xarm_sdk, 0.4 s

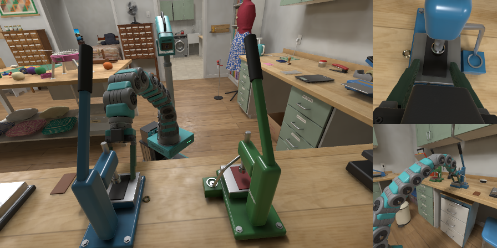R 508 -576 860, 46 -46 -76, -71 -71 0, 56. Camera 908 -711 1237, -59 63 -50, 75 66 -5
arm.set_servo_cartesian([508.3, -576.2, 859.6, 180.0, -40.2, -45.1])
arm.set_gripper_position(591)

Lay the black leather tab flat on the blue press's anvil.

arm.set_servo_cartesian([481.1, -550.8, 886.1, 180.0, -40.1, -45.1])
arm.set_gripper_position(848)
